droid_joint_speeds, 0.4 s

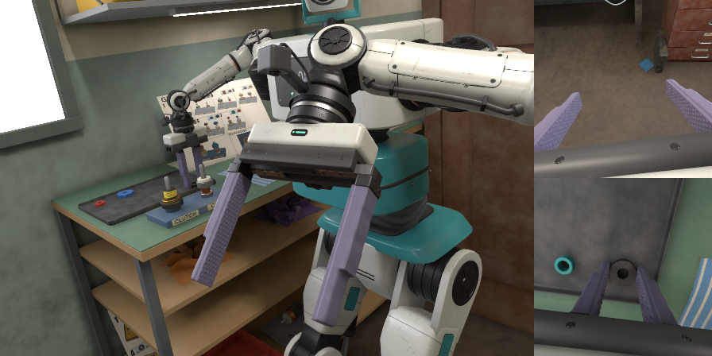R joints 69 129 -93 114 -85 67 -113, 142 -594 18, 0 0 -100, -99 -11 0, 40. L joints 83 67 -68 131 -127 93 -106, 511 319 210, 69 20 -69, 29 -96 0, 128. Torso joints 324. Base. Camera 687 615 429, -53 -78 -31, -79 59 -14

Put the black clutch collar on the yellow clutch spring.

[-0.01, 0.03, 0.09, 0.02, 0.04, 0.07, -0.01, 0.73, 0.00, 0.00, 0.00, 0.00, 0.00, 0.00, 0.00, 0.00, 0.000, 0.000, 0.000, 0.000]
